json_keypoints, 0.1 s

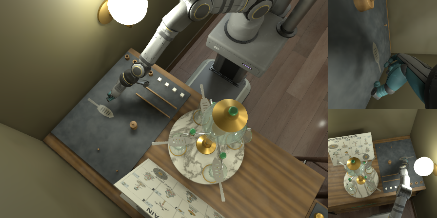R 599 -310 61, 1 -58 -81, 100 3 0, 30, tips 13 10 91, 13 69 92, 5 37 62. Base. Camera 810 144 1044, -27 -21 -94, -60 80 0
{"arm": {"points": [598.0, -240.5, 159.0, 574.2, -311.0, 61.5, 624.7, -309.7, 61.3], "thumb": [13.4, 9.9, 91.1], "index": [13.0, 69.3, 91.5], "middle": [5.1, 36.6, 61.9]}, "base": [0.0, 0.0, 0.000]}

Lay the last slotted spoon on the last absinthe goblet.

{"arm": {"points": [598.3, -240.3, 158.9, 574.7, -310.8, 61.5, 625.0, -309.6, 61.3], "index": [13.0, 69.5, 91.6], "middle": [5.1, 36.6, 61.3]}, "base": [46.2, 3.4, 0.000]}
